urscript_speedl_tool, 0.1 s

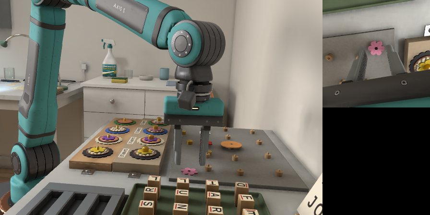R 65 225 592, 0 100 0, -100 0 1, 37. Camera 264, 1 21 98, 100 -3 0

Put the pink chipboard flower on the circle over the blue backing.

speedl(in_tool([-0.001, 0.000, 0.034, 0.00, 0.00, 0.00]), a=5)
rq_move(168)
